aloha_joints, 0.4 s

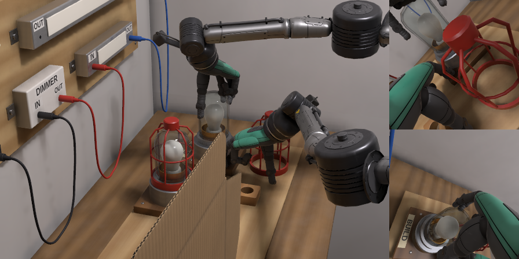R joints 95 19 -100 37 68 -107 123, 614 -317 153, 0 1 -100, -32 -95 0, 88, tips 15 -5 124, 23 98 125, 6 98 125, -10 40 63, -21 39 57. L joints 73 -19 -92 53 32 -63 69, 509 -248 36, 8 -2 -100, -96 27 -8, 96, tips 15 12 123, 23 -106 124, 6 -106 125, -10 -41 67, -21 -39 60. Torso joints 309. Base. Camera 247 929 736, 28 -85 -45, -95 -31 -1
[1.271, -0.329, -1.604, 0.917, 0.564, -1.096, 1.212, 1.00, 0.015, 0.012, 0.123, 0.023, -0.106, 0.124, 0.006, -0.106, 0.125, -0.010, -0.041, 0.067, -0.021, -0.039, 0.060, 1.654, 0.330, -1.746, 0.652, 1.193, -1.861, 2.148, 0.92, 0.015, -0.005, 0.124, 0.023, 0.098, 0.125, 0.006, 0.098, 0.125, -0.010, 0.040, 0.063, -0.021, 0.039, 0.057, 0.309, 0.000, 0.000, 0.000]

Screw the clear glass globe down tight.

[1.260, -0.342, -1.597, 0.876, 0.595, -1.086, 1.180, 1.00, 0.015, 0.012, 0.123, 0.023, -0.106, 0.124, 0.006, -0.099, 0.128, -0.010, -0.041, 0.067, -0.021, -0.038, 0.061, 1.697, 0.641, -1.732, 1.155, 1.128, -1.615, 1.807, 0.92, 0.015, -0.005, 0.124, 0.024, 0.098, 0.125, 0.006, 0.098, 0.125, -0.010, 0.041, 0.065, -0.022, 0.039, 0.059, 0.310, 0.000, 0.000, 0.000]
